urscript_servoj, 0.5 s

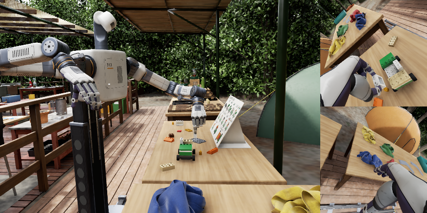R joints 83 115 -72 131 -92 61 -160, 359 -450 356, 0 0 -100, 100 0 0, 96, tips 15 -12 123, 21 106 124, 4 106 125, -13 107 122, -28 104 102. L joints 47 46 -58 97 81 -60 -34, 529 154 135, 0 0 -100, -34 94 0, 16, tips 15 -25 124, 16 -66 125, 6 -45 62, -10 -43 56, -22 -41 51. Torso joints 731. Base. Camera 985 -1054 468, -48 87 -15, 88 48 -4
servoj([1.4431, 2.0067, -1.2623, 2.2916, -1.6089, 1.0648, -2.7961]) # right
rq_move(0) # right
set_thumb([0.015, -0.012, 0.123]) # right
set_index([0.021, 0.106, 0.124]) # right
set_middle([0.004, 0.106, 0.125]) # right
set_ring([-0.013, 0.107, 0.122]) # right
set_little([-0.028, 0.104, 0.102]) # right
servoj([0.8178, 0.8051, -1.0063, 1.6894, 1.4198, -1.0388, -0.5848]) # left
rq_move(213) # left
set_thumb([0.015, -0.025, 0.124]) # left
set_index([0.016, -0.066, 0.125]) # left
set_middle([0.006, -0.045, 0.062]) # left
set_ring([-0.010, -0.043, 0.056]) # left
set_little([-0.022, -0.041, 0.051]) # left
set_torso([0.731])
set_base([0.000, 0.000, 0.0000])

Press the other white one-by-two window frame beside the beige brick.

servoj([0.8005, 0.7606, -1.0349, 1.7246, 1.3375, -1.0155, -0.5006]) # left
rq_move(254) # left
set_thumb([0.017, -0.039, 0.121]) # left
set_index([0.017, -0.053, 0.121]) # left
set_ring([-0.010, -0.044, 0.056]) # left
set_little([-0.021, -0.041, 0.052]) # left
